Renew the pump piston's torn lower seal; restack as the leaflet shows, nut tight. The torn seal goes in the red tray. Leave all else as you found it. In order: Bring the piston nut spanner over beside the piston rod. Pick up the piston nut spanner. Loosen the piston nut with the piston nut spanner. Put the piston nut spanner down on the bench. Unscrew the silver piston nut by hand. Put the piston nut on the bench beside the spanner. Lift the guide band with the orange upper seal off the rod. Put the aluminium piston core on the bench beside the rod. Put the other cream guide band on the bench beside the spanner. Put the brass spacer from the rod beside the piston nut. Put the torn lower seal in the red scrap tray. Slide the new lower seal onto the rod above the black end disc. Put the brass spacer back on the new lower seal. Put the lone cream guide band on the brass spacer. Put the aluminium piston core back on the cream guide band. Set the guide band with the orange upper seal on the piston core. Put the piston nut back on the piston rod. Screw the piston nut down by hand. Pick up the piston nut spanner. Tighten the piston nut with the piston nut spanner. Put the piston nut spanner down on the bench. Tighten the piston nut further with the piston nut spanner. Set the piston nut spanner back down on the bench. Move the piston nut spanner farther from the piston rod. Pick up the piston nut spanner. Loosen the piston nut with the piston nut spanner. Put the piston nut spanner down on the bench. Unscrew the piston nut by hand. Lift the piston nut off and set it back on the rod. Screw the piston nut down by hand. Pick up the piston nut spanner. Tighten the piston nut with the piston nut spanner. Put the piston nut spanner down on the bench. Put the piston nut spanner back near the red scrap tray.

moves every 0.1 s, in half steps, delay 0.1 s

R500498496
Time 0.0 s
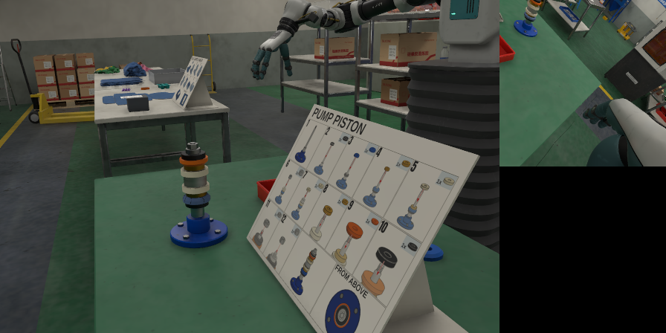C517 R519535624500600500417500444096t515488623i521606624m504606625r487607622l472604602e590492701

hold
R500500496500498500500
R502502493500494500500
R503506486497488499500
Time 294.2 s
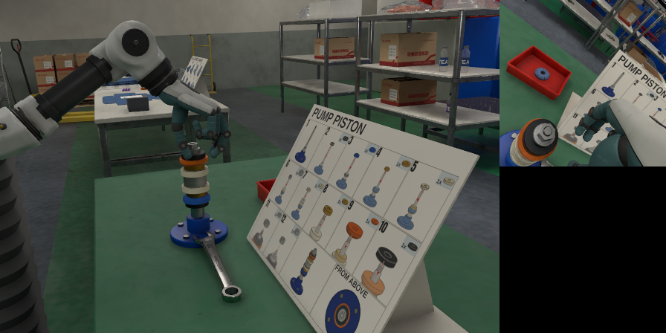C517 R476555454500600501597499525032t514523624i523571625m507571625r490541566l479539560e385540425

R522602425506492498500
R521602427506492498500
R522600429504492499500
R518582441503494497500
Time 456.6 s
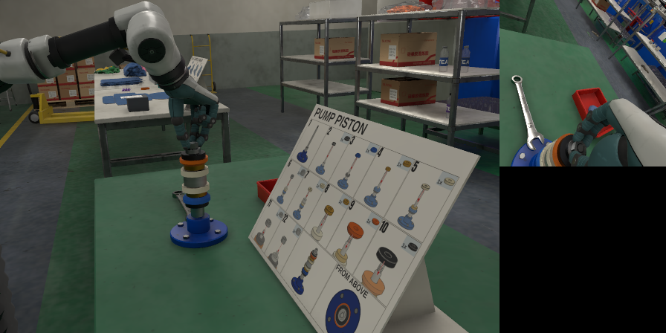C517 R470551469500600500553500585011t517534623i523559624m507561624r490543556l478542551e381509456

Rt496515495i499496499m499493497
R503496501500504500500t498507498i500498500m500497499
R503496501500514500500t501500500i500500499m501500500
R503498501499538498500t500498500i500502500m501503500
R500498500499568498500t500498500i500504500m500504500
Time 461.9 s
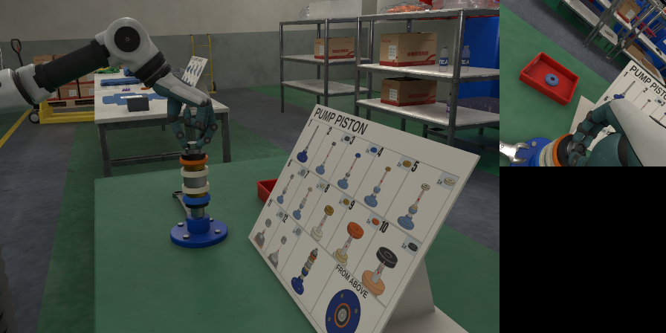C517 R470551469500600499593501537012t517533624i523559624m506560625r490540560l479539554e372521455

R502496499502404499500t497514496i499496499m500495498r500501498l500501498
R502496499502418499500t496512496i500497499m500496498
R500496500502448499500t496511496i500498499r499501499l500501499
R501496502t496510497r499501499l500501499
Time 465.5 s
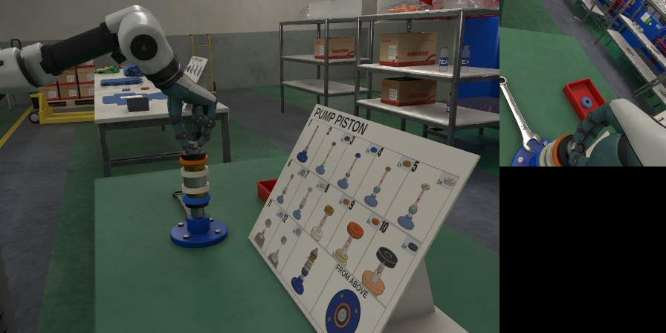C517 R470551469499600500559501581012t517533624i524560625m506561624r490541557l478541551e380510456

R501496502499544498500t500497500i499503500m501503500
R498496501500576500500i499503500m500504500
R497494503500594500500i500502500m500502500
R495494504500602500500t499499500
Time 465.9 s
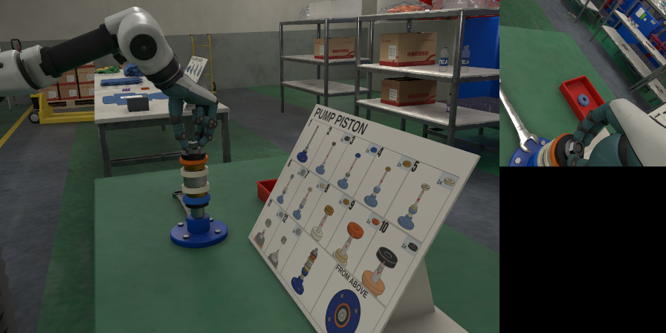C517 R471551469500600499576501565019t517529624i523563625m507564624r491540558l478540552e375516454

R497494503499606498500
R497496503499614498500i500501500
R497498503500622500500
R497498503500626500500
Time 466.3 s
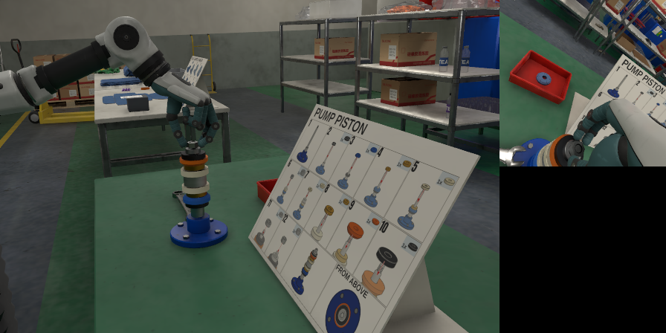C517 R470551469500600500600500500021t516528624i524564625m507564624r491540558l478540552e370525461

R499496503498624501500t499504500i500497500m500497501r499500508l501499507
R499496503498618501500
R496496501498610501500t499501500i500501500m500501500
R496496501498572501500t501511497i499497499m499497498r500501500l500500501
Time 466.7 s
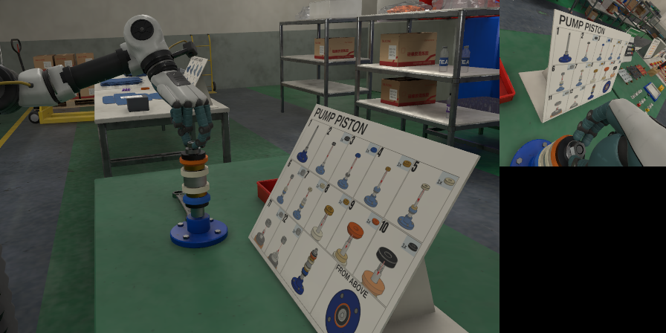C517 R471551469500600501569500427018t515530624i523562625m507562625r490540564l479539558e375522479

R496494501498522501500t503520493i499492497m499493496r500500497l500500498
R497496499499464503500t503527489i499488496m499489495r500500497
R496496495501420502500m500489495r500500497l501500497
R496496495500392500500t502525489m500488495r500500497
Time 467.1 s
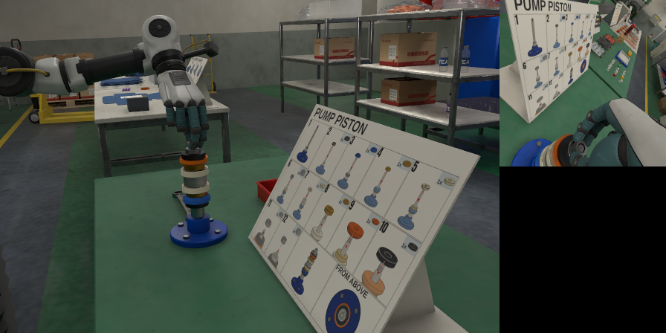C517 R471551470500600500550500414011t516534623i523559624m506562624r490540563l479539557e378517484

R497496497500378500500i498492497l501501498
R499496496500376500500t500523490i498493497m499490495r500500497l500500498
R499496498500372500500t499521492i498494498m499491496l500500498
R499496498500376500500t499519493m499492497r500501497l500500498
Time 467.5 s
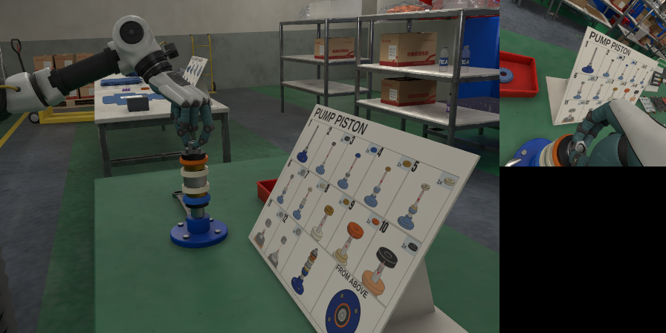C517 R470551470499600500596501471010t517534623i523559624m506561624r490540560l479540554e370526468

R499496498500384500500t499518493i499495498m500493497l500501498
R501496497502392499500t498517494
R501496497502400499500t498516494i500495498m500494497r499501499l500501499
R501496497502406499500t497516494m500494498l500501499
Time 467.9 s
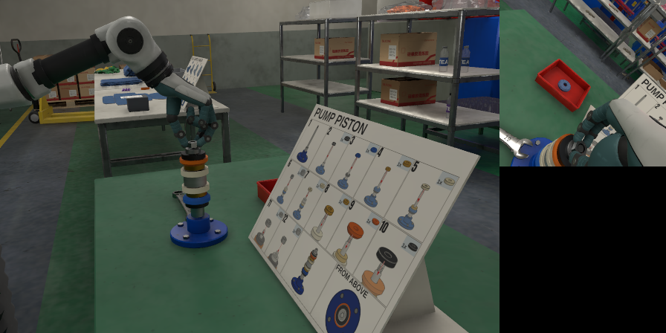C517 R470551469499600499588501547011t517534623i523559624m506561624r490541557l479540552e372520455

R502496499502420499500t497517494r500501499
R503496501502450499500t497518493m500493497r500501499l500501499
hold
hold
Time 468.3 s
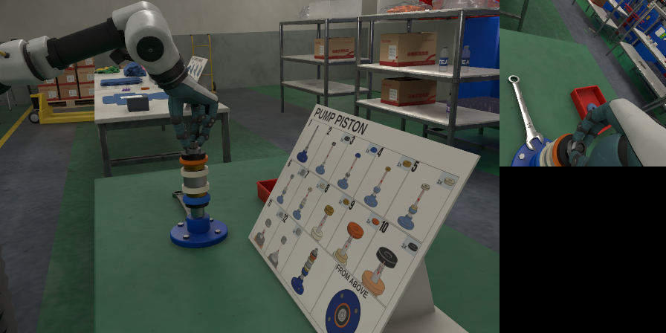C517 R470551469499600500555501584011t517534623i524559624m506561624r490542556l478541551e381509456

hold
R503494501501510497500t498511496i499496499m500495498
R503494501501524497500t500502500i500499500m500499500
R503496501499550498500t500498500i500502500m500502500
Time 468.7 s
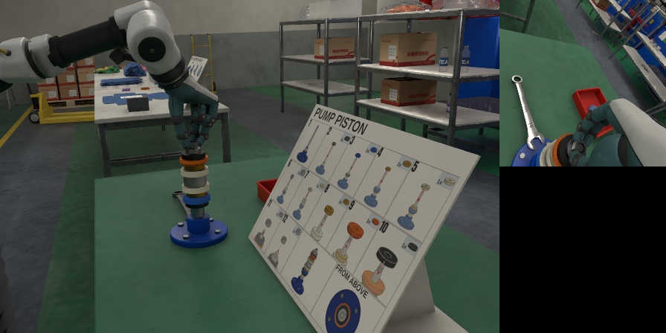C517 R470551469499600500555501584011t517534623i524559624m507561624r490542556l478542551e381509456

R501496502500576500500t500498500i500503500m500503500
R497496503500594500500
R497496503500602500500m500501500
R497496503499608498500
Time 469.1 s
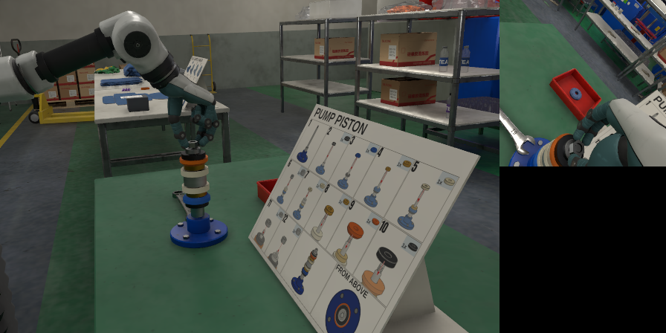C517 R470551469499600500590501544018t517530624i524563624m507564624r490542556l478542551e371522455

R498496505499614498500i500499500
R498496505500620500500
R500496504500624500500t501502499
R499496503498624501500t499499500i500499501m500498501r500498510l501497509
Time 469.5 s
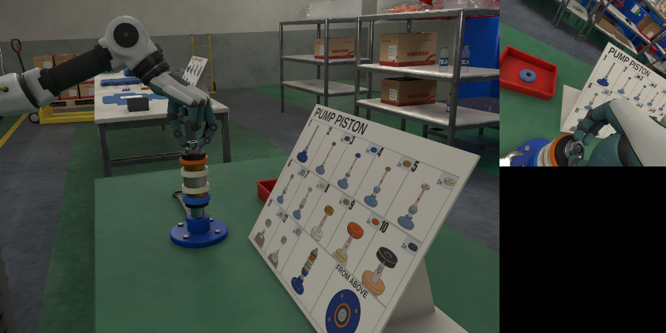C517 R470551469500600501598500479019t516529624i524562624m507564624r490542556l478542551e370526466

R497496503498618501500t499498501
R496494501498608501500t499498501m500497501
R496496501498572501500t500507499i499499500m500498500
R496496501498522501500t501521494i498492498m499492497r500500498l500501498
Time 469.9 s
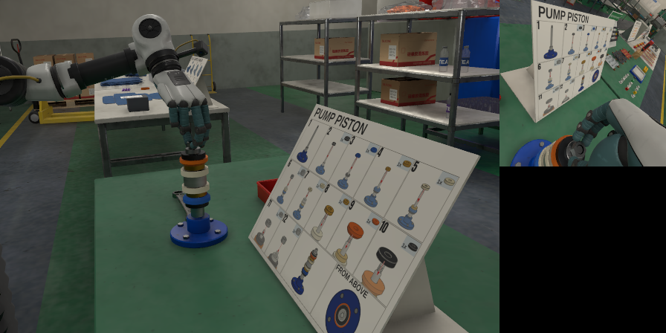C517 R471550469500600501548500412018t515528624i524561625m507562625r490540565l479539559e379515485

R496498500498464501500t503529489i498487495m499488494r500500497l501500497
R495496498500420500500t502522492i499491497m499489495r500500497l501500497
R495496498500392500500t501520493r500500497l501500498
R497496497500380500500t500518494m500491496r500500497l500500498
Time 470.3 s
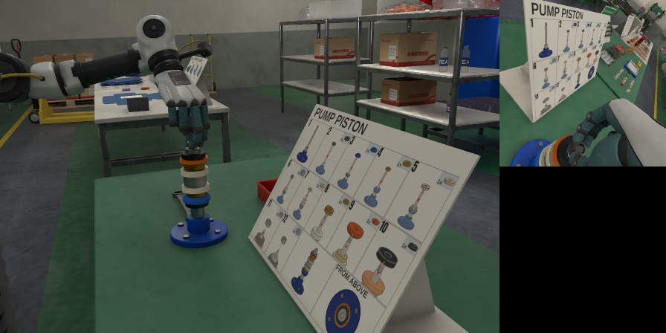C517 R471551470500600500563500422010t517534623i523558624m506560624r490540563l479539557e376520481

R497496499500374500500t499516495i499493498m500492497r500500497l500500498
R497496499500374500500t498514495i499495498m500494497r500500497l500501498
R497496499500376500500t498511497i499496499m500496499r500501497l500501498
R499496498500384500500t497509497i499498499m500497499l500501498
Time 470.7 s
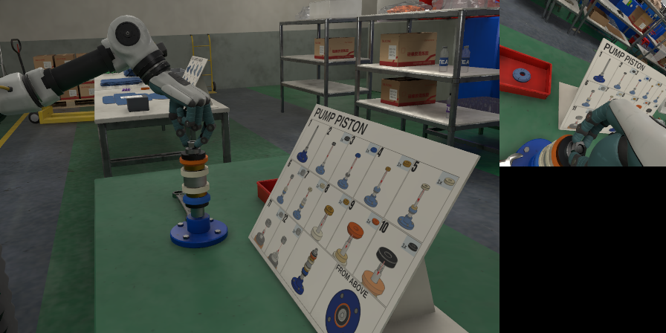C517 R470551470500600500600500491011t517533624i524558624m506560624r490540559l479540554e370526464

R499496498502390499500t497508497r500501498l500501498
R499496498502398499500t497508498
R501496497502406499500r500501499l500501499
R500496500502424499500t498505499i500498500m500497499
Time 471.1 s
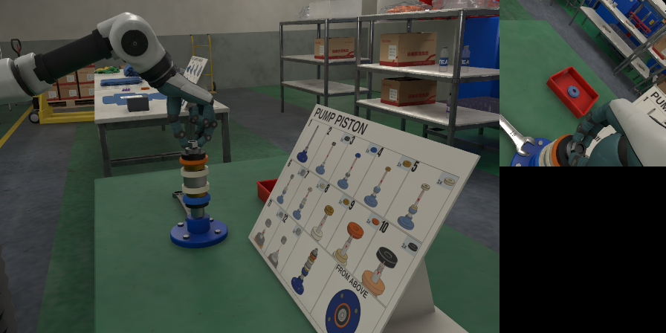C517 R470551469499600499580501560012t517532624i523559624m506561625r490541557l478541551e374518454

R500496500502464499500t500501500i500499500m500499500r500500501
R500496500501512497500t500498500i500502500m500502500r500499501l500499501
R500496500499556498500t499497500i500504500m500504500
R496496501500582500500m500504500
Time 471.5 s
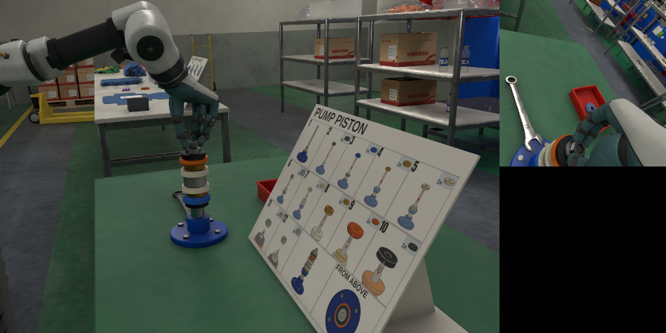C517 R470550469500600500561500579015t518530624i524560625m507561625r490541557l478541551e379511455

R495494504500596500500
R495496504500602500500
R497496503499610498500
R499496503499618498500i500502500m500501500r500500502l501499502
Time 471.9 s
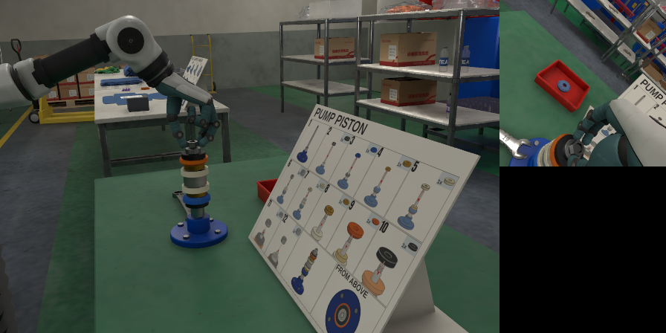C517 R470550469499600500595501531020t517529624i524563625m507565625r490541557l478541552e371522456

R499496503500624500500t499499500i500503500m500502500r500498503l501499504
R499496503500624500500r500499505
R497498503498622501500t499505500i500496500m500496500r500500507l500499506
R497496503498614501500t499505500i500497500
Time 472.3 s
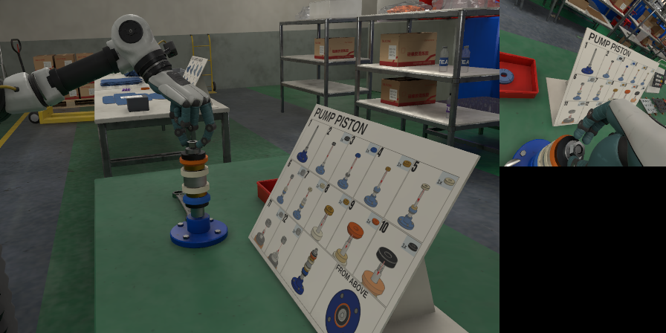C517 R470550469500600501588501453023t516528624i524566625m507566625r491540561l479539555e371525472

R496494501498600501500t499501500i500496500m500496500
Rt501504499i500501500m499500500
R496496501498506501500t502513496i499497499m499497498r499500498l501501498
R496498500499450503500t503521493i499493498m499493497r500500497
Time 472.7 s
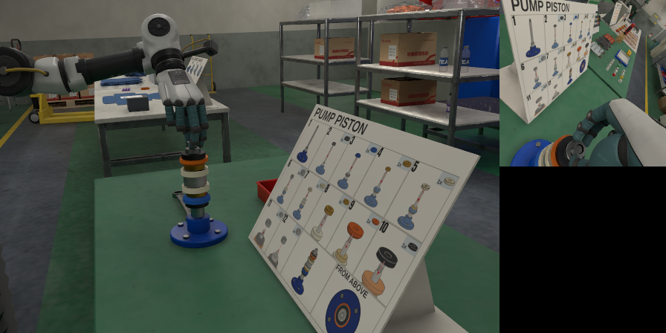C517 R471550469501600500543500410017t514530624i524562625m506562625r491540566l478539560e379515485

R497498497501412502500t502522492i499492497m500492496r500500497l501500497
R497496497500386500500t501522492i499492497m500490496r500500497l501500497
R497496497500376500500t500521492m500491496r500500497
R499496496500372500500t500522492i499493498r500500497l500500498
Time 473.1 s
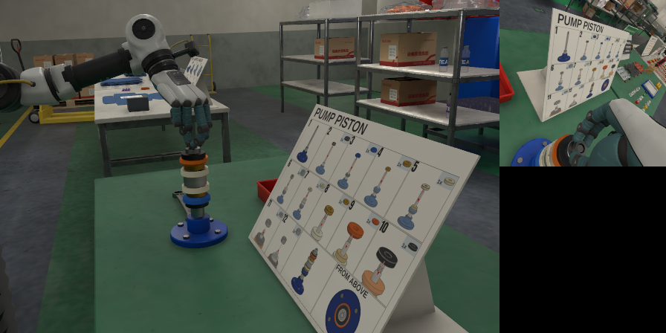C517 R470550470500600501580501440011t516534624i523559624m506561624r490540563l479539556e373524476

R499496498500374500500t500520492r500500497l500500498
R499496498502380499500t499519493i499494498m500492497l500500498
R501496497502386499500t499518494i499495499m500493498r500501497l500501498
R501496497502394499500t498516495i499496499m500494498l500501498
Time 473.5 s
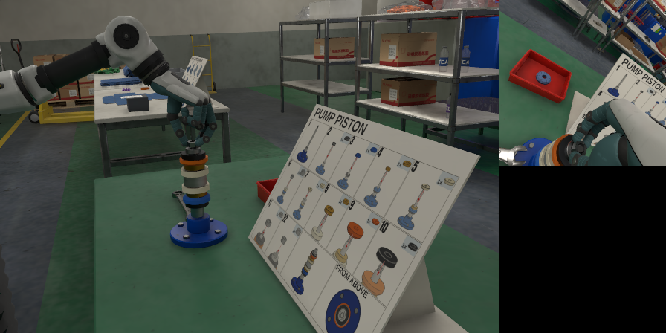C517 R470550469499600500598501518011t517534624i524559624m506561624r490540559l479539554e370524459

R502496499501400497500t498515495i499496499m500495498
R502498499502408499500t497512496i499497499r499501499l500501499
R502496499502428499500t497511496i499498499m500496498
R501496502502462499500t497509497m500497499r499501499l500501499
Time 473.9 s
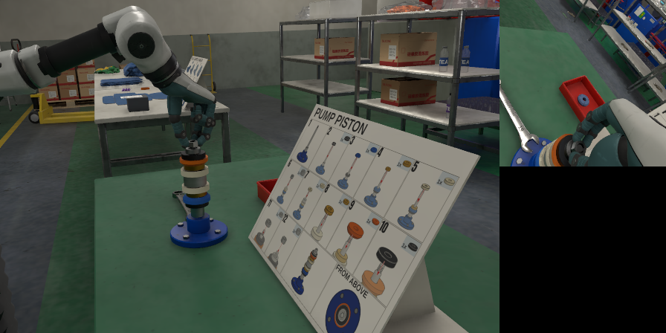C517 R470550469499600500561501579012t517533624i524560625m506561624r490541557l478541552e380510456

Rr500502499
Rt497513496i499496499m500495499
R501496502t497515495i499495499m500494498
R501496502499502498500t498511497i500496499m500496498
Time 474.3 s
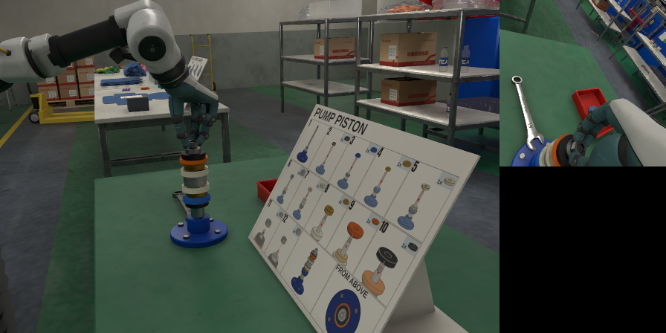C517 R470550469499600500553500585013t516533624i523560625m506561625r490543556l478542551e381509456

R501496504499510498500t500503499i500499499m500499499
R501496502499524498500t500498500i500502500m500501500r500499500
R501496502502552499500t500497500i500504500m500504500
R499496503502578499500t500497500
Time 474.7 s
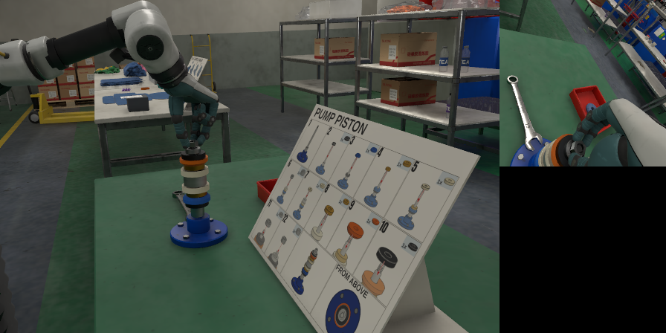C517 R470550469500600499559501581015t517531624i524561624m507562624r490543556l478542551e379511455

R497496503500596500500m500502500
R495496504499604498500
R497496503499608498500t499499500i500501500r500499502l500499501
R497496503500614500500i500502501m500501501r500499504l501498505
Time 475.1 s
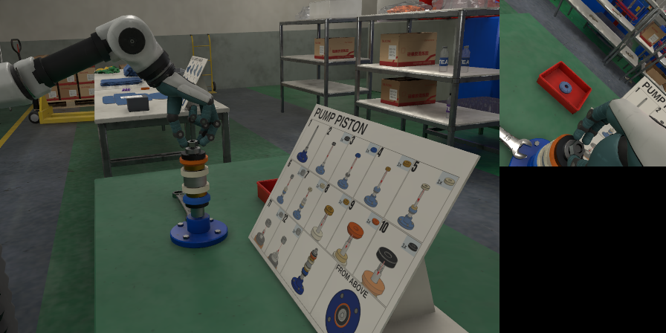C517 R470550469500600500594500534021t517529624i524564624m507565624r490542556l478542551e371522456

R499496503500622500500t499499500r500499503
R499496503498624501500
R498498501498624501500t499505500i500495500m500495500r500499507l500499505
R496496501498618501500t499504500
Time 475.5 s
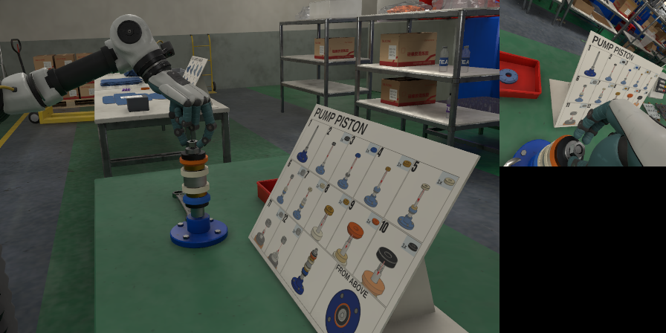C517 R470550469500600501586500449023t516528624i524566625m507566625r490541560l479540556e373524476

R496496501498608501500t500502500i500498500m500499500
R497494503498568501500t501505498i499499499m499499499r500501500
R498494501498516501500t502513496i499496498m499496498r500500497l501501498
R496498500499458503500t502518494i499493497m499493496
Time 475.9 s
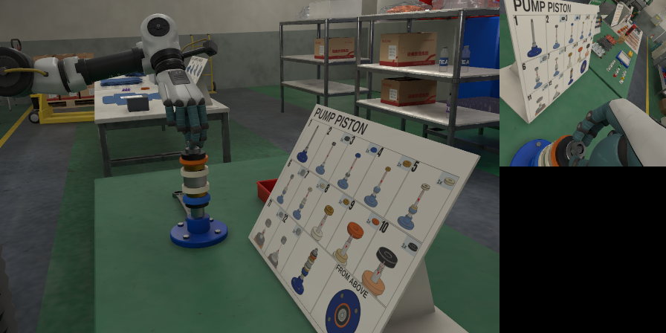C517 R471550469501600500544500410017t515530624i523562625m506563625r490540566l478539560e379515485

R495496498501416502500t502520493i499492497m500491496r500500497l501500497
R495496498500390500500t502524490i499490497m500489495r500500497l501500497
R497496497500380500500t501525490m500488495r500500497
R499496496500376500500t501526489i498489496m499488495r500500497l500500498
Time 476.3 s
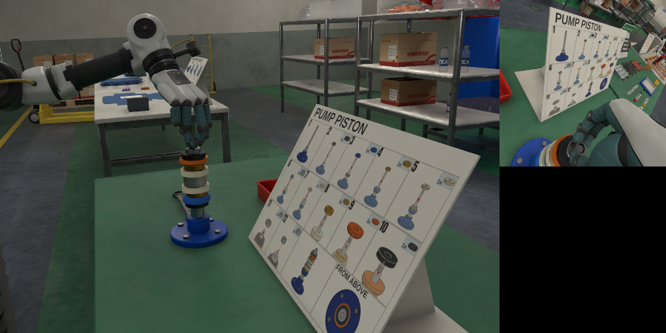C517 R470550470500600500578501438011t517534623i523559624m506561624r490540562l479539556e373523477

R499496496500374500500t500524490i498490496r500500497l500500498
R499496498502378499500t499521492i498493497m500491496l500500498
R499496498502386499500t498518493i499494498m500493497r499501498l500501498
R499496498502392499500t498515495i499496499m500494498
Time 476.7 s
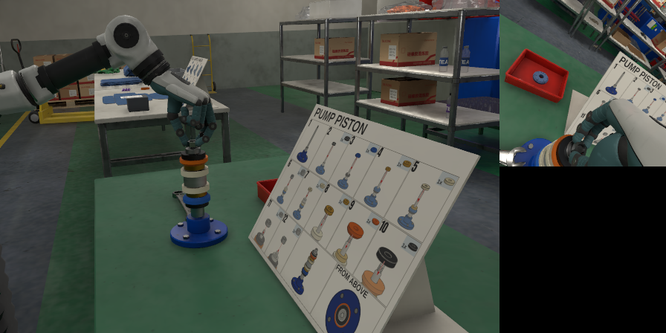C517 R470550470499600500599501514010t517534623i523558624m506560624r491540558l479539553e370524459

R499496498501400497500t497513496i499497499m500495498l500501499
R501496497502404499500t497512496m500496498r500501499l500501499
R502496499502428499500t498507498i500498499m500497499
R503496501502468499500t500501500i500499500m500499500r500499500l500499500
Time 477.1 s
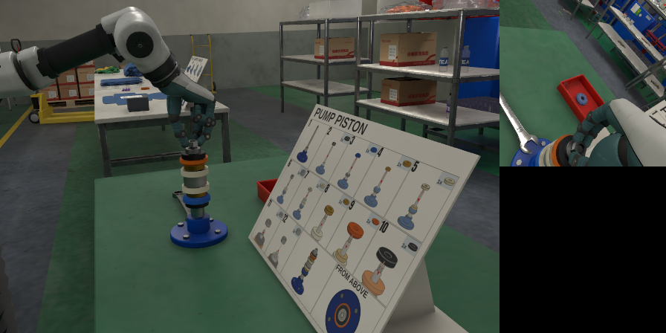C517 R470550469499600500563501577012t517533623i523559624m506561624r490541557l478541552e380511455

R501496502499516498500t500498500i500501500m500502500r500499501l500499501
R500496500499558498500t499497500i500504500m500504500
R498496501499584498500
R497496503500598500500
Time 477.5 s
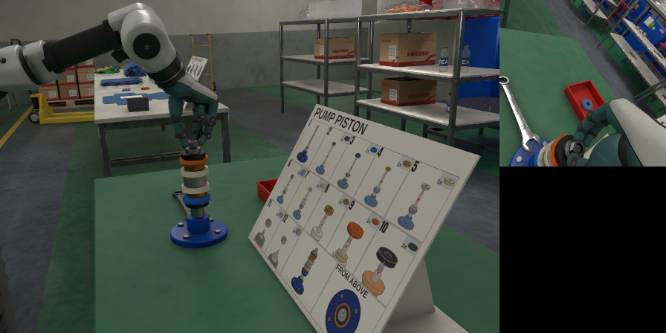C517 R470550469500600499570501572017t518530624i524562625m506563624r490540557l478540552e377514454

R495496504500606500500
R495496504500612500500t499499500i500501500m500501500r500500502l501500502
R497496503499618498500
R499496503499622498500
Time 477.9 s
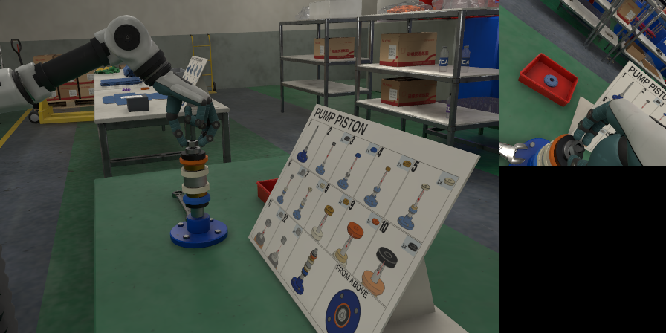C517 R470550469499600500600501501021t516529624i524564624m506565624r490540559l478540554e370526463

R499496503498626501500t500499500r500500502l500500501
R497496503498622501500t499504501i500498501m500497501r500500507l500499505
R497496503498614501500r500500506
R496496501498596501500t499504500i500497500m500496500
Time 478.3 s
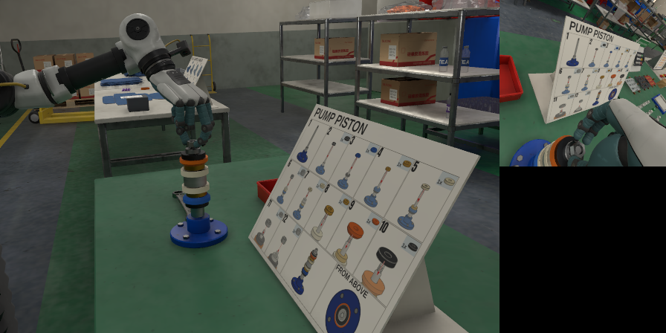C517 R471550469500600501576500435021t516529624i524564625m506565625r490540562l478540556e374523477

R496494501498552501500t500504498i500500499m500499499
R496496500498500501500t502510497i499498499m500498498r500500498l501500498
R495498498501444502500t502512496i499497499m500496498r500500497
R497496497501408502500t502518494i499493498m500492497r500500497l501500497
